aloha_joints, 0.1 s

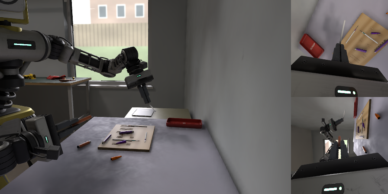R joints -1 29 -8 101 -57 64 -8, 393 -109 140, 22 97 10, 20 5 -98, 8. L joints 55 50 -51 107 -122 85 -11, 511 226 152, 41 -9 -91, -78 -55 -29, 2. Torso joints 363. Base. Camera 780 -617 334, -31 93 -19, 95 31 0
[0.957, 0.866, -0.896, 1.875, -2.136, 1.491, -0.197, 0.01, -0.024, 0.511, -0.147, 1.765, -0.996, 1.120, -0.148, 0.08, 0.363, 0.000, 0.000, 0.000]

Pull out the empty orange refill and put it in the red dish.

[0.941, 0.881, -0.876, 1.810, -2.175, 1.464, -0.111, 0.00, -0.024, 0.511, -0.148, 1.766, -0.996, 1.119, -0.148, 0.00, 0.363, 0.000, 0.000, 0.000]
